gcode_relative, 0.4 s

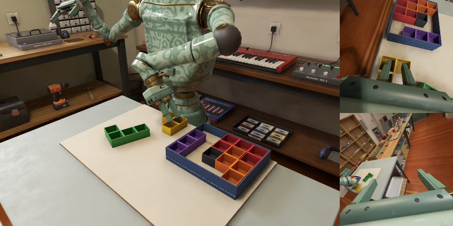R 435 -410 1135, 79 45 -42, 39 -89 -23, 110. L 455 320 859, 2 64 -77, 100 -3 0, 28. Camera 1000 815 1275, -64 -60 -48, -67 74 -3

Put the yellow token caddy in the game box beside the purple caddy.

T2 G91 G1 X0.2 Y5.7 Z-19.2
